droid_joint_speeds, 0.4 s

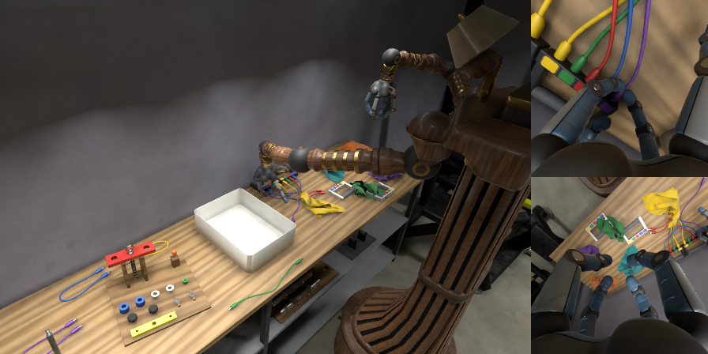R joints 58 103 -69 126 113 -99 65, 506 -213 486, 1 0 -100, 99 14 1, 44, tips 0 -32 178, 31 0 179, 0 31 178, -32 0 179. L joints 24 75 -105 52 90 -68 29, 840 208 19, -1 -6 -100, -100 0 1, 163, tips 0 148 155, 13 13 179, 0 -34 132, -11 11 179. Torso joints 399. Base. Camera -287 1387 1170, 58 -60 -54, -69 -72 5

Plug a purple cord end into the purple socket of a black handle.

[0.01, 0.00, 0.01, 0.02, 0.01, 0.00, 0.01, 0.78, 0.000, 0.000, 0.000, 0.000, 0.000, 0.000, 0.000, 0.000, 0.000, 0.000, 0.000, 0.000, 0.14, 0.02, -0.04, 0.31, -0.09, 0.01, 0.19, 0.17, 0.000, 0.000, 0.000, 0.000, 0.000, 0.000, 0.000, 0.000, 0.000, 0.000, 0.000, 0.000, 0.000, 0.001, 0.000, -0.001]
